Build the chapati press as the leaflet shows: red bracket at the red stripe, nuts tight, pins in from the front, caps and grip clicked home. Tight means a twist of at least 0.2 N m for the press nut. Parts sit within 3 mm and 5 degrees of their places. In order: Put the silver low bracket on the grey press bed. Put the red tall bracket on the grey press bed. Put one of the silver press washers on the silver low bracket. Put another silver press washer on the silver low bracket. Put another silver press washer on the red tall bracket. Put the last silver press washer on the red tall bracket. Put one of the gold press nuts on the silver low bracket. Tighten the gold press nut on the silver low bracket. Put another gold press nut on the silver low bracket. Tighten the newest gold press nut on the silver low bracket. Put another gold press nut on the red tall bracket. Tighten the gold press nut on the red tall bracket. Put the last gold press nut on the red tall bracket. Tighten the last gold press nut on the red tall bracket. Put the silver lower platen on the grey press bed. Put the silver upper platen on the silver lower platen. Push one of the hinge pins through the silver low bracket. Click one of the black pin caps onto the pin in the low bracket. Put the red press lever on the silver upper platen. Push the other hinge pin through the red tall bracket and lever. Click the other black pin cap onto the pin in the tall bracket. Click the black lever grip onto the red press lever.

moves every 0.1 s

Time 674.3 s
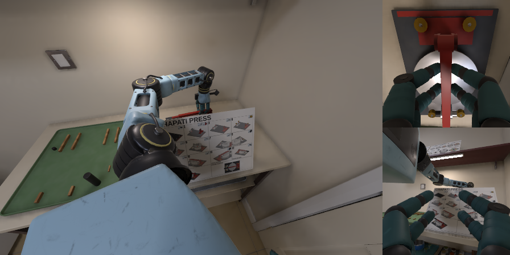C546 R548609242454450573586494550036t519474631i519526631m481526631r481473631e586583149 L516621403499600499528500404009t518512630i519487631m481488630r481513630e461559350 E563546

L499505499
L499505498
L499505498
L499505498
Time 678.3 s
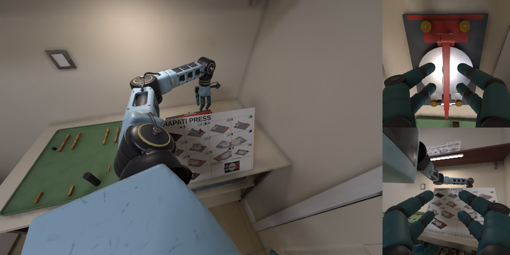C546 R548609242454450573586494550036t519474631i519526631m481526631r481473631e586583150 L517610403499600500528500404032t518524631i519476631m481476631r481525631e461557350 E563546

B528496500
B539494499
B543493499
B539494499
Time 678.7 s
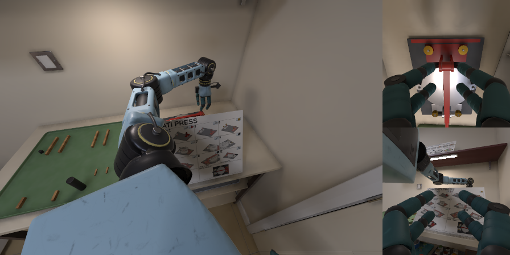C546 R548610242455449573587495550036t519474631i519526631m481526631r481473631e583583149 L516611403499600500528500404032t518524631i519476631m481476631r481525631e458557349 E563546

B527496500
hold
hold
hold
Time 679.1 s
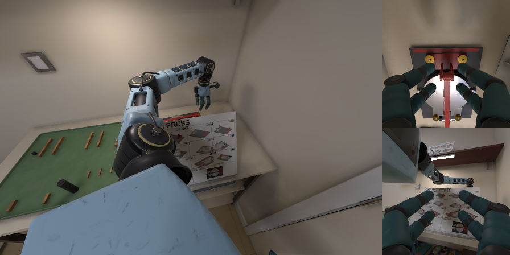C546 R547609242454450573586494550036t519474631i519526631m481526631r481473631e586583149 L516610402499600500528500404032t518524631i519476631m481476631r481525631e460557350 E563546

hold
hold
hold
hold
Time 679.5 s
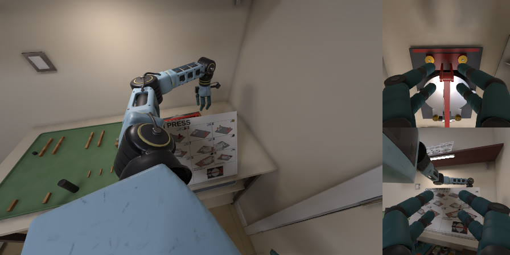C546 R548610242455449573586495550036t519474631i519526631m481526631r481473631e585583149 L516611403499600500528500404032t518524631i519476631m481476631r481525631e461557350 E563546

hold
hold
hold
hold
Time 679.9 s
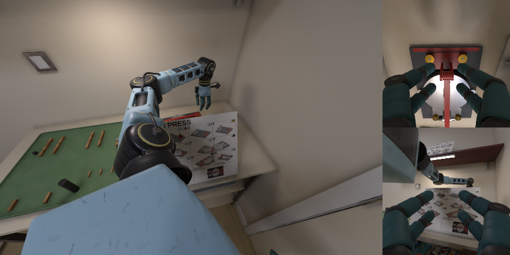C546 R548609242454450573586494550036t519474631i519526631m481526631r481473631e586583150 L516611403499600500528500404032t518524631i519476631m481476631r481525631e461557350 E563546

L500494499503487494500
L499489500506475488500
L496485501509465484500
L493485504511462483500
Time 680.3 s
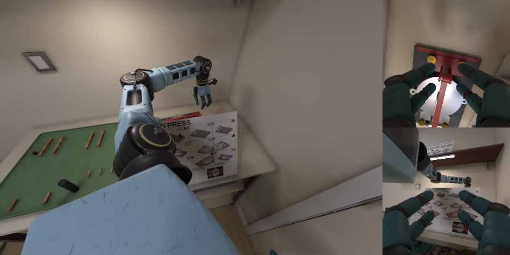C546 R548609242454450573586494550036t519474631i519526631m481526631r481473631e586583150 L516608403510599508553502415032t518524631i519476631m481476631r481525631e455554348 E563546

L489485508513461484500
L483486512514461485500
L475486515516461486500
L467487517517461488500
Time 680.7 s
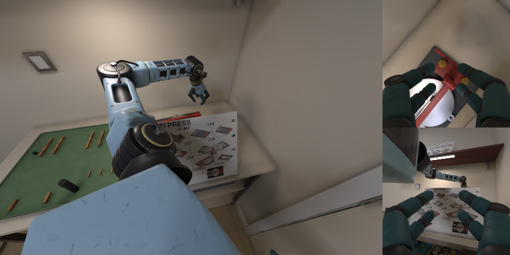C546 R548609242454449573586494550036t519474631i519526631m481526631r481473631e586583150 L510603409517593532585502448032t518524631i519476631m481476631r481525631e444545343 E563546

L458487517518462490500e474478479
L451488516519462493500e477480479
L444489513520462495500
L438490509520462498500
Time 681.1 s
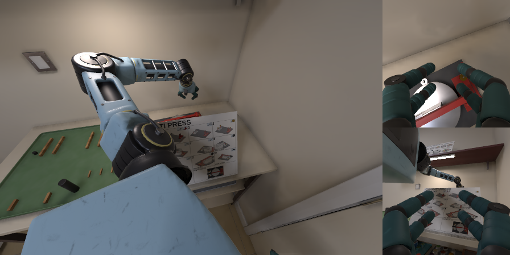C546 R548609242454450573586494550036t519474631i519526631m481526631r481473631e586583150 L494599415505582557599501490033t518524631i519476631m481476631r481525631e436537336 E563546

L434491504520463500500
L431492499519464502500
L430493494518465504500
L430494489516467505500
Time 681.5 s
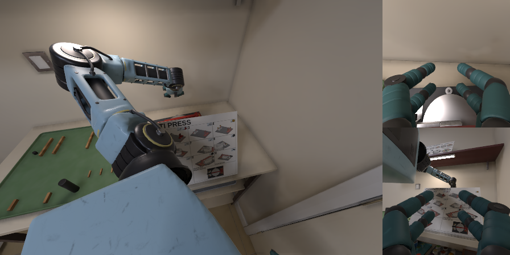C546 R548609242454449573586494550036t519474631i519526631m481526631r481473631e586583150 L471597415477568569595501530033t518524631i519476631m481476631r481525631e431531329 E563546

L431495483515468507500e493493489
L432496477514469508500
L434496472513469509500
L435497468512470510500
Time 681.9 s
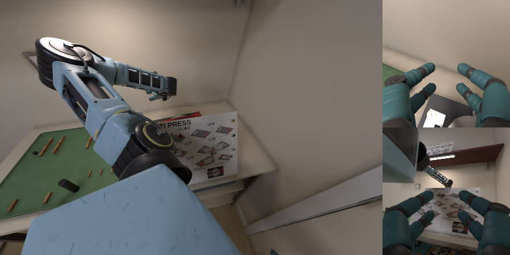C546 R548609242454450573586494550036t519474631i519526631m481526631r481473631e586583150 L448595408449554566579500561033t518524631i519476631m481476631r481525631e429528325 E563546

L438498464511471511500
L440499460510471512500
L444500455508471512500e500499499
L447501451507471513500e500501501
